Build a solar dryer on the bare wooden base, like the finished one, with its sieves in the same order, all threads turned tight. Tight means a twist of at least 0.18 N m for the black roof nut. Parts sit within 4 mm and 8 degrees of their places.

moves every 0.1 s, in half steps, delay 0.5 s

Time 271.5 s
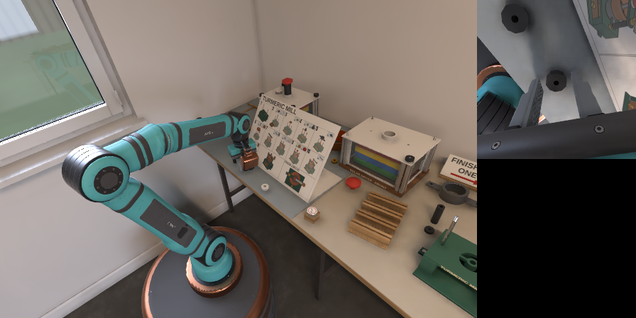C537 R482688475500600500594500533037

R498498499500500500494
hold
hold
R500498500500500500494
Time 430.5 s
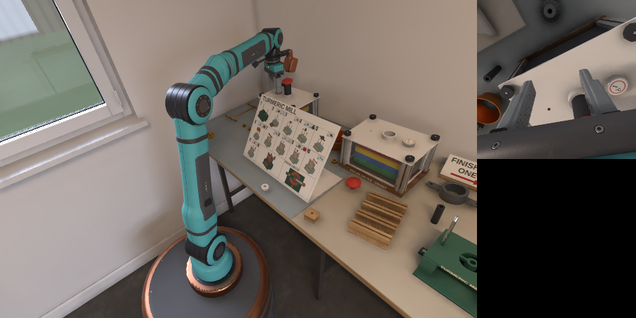C537 R522634555501600500464501593056

R364526542503574516500
R364528537505574518500
R366532532507576517500
R366534526509576516500
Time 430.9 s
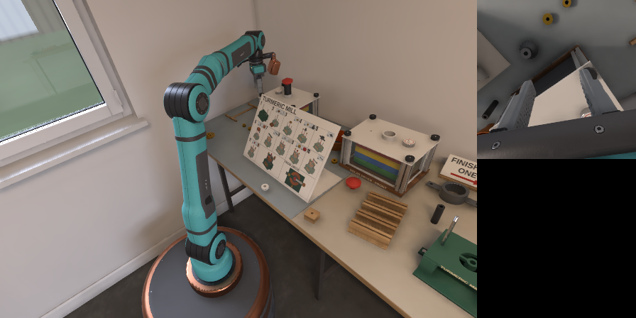C537 R501637568495600499490501600056

R367538520509576516500
R365538514511576515500
R364542509512574513500
R364542507512570510500
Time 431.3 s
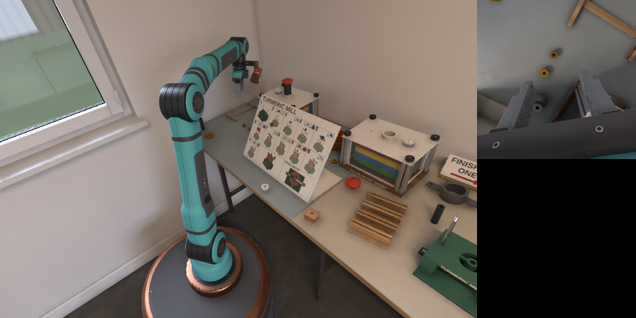C537 R477642575487599505534500594056

R366546504512564507500
R370548504513558506500
R384550501512544504500
R404548500507528503500
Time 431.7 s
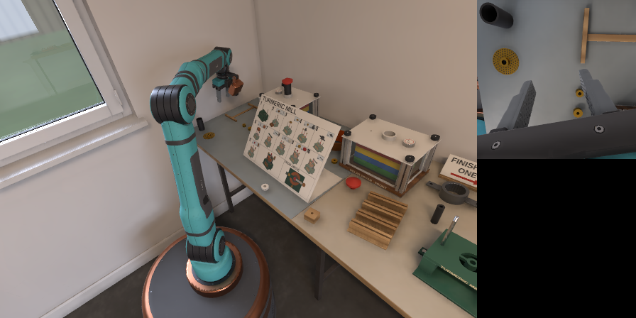C537 R453649579484597517573500569056

R434542500
R462536501
R484520499
hold
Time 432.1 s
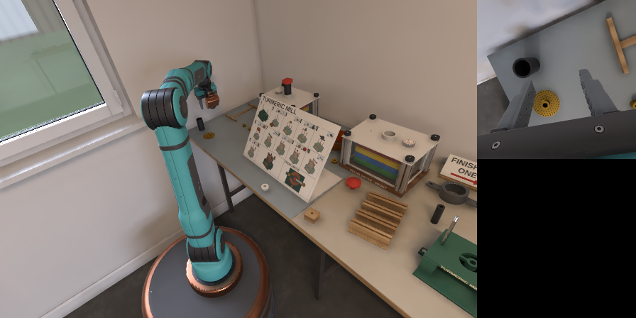C537 R430658580489595530593500536056

hold
hold
hold
R499496496
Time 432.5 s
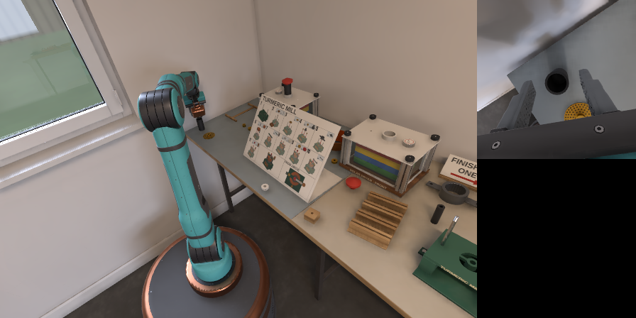C537 R419666581491594532596500528056

R500498494
hold
hold
R501496498
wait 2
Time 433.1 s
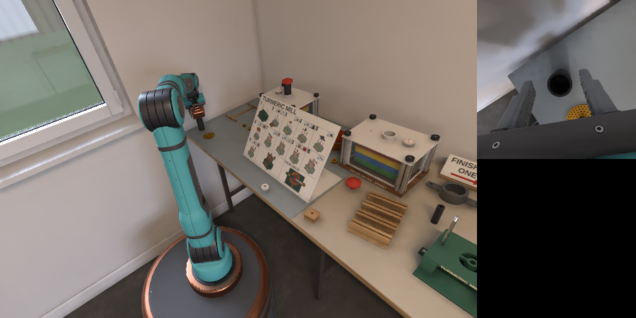C537 R418666581490594532596500528056

R501508496500502500500
R501522496
R501542496
R501552498
R499550498
R499536498
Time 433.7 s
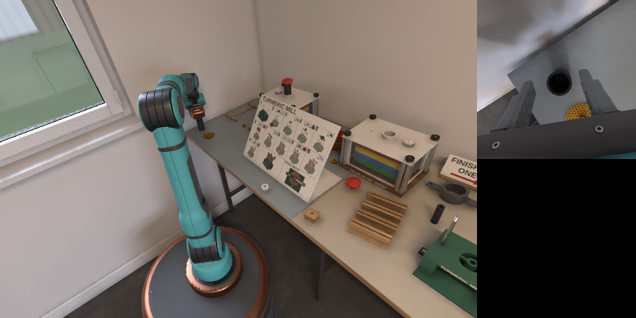C537 R418666580490594532596500528056

R499518496
hold
R501498498
R501498498502500501491
